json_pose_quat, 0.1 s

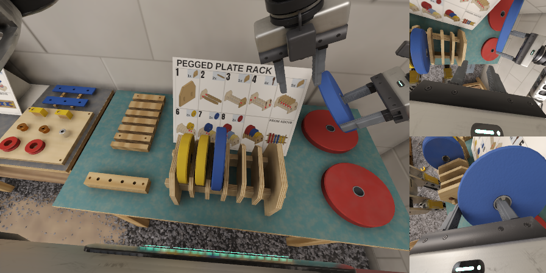R 426 -313 254, 4 66 -75, 99 -13 -6, 73. L 390 -150 371, -2 -42 -91, -4 -91 42, 44. Base. Head 4 56. Camera 112 4 588, 56 4 -83, 7 -100 0
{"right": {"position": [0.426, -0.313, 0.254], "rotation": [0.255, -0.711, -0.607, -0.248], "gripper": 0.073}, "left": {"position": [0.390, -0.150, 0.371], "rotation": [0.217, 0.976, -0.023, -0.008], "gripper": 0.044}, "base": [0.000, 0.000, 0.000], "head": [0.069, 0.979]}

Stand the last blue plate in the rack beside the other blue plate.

{"right": {"position": [0.393, -0.269, 0.270], "rotation": [0.299, -0.674, -0.600, -0.310], "gripper": 0.064}, "left": {"position": [0.389, -0.149, 0.372], "rotation": [0.217, 0.976, -0.023, -0.007]}, "head": [0.069, 0.977]}
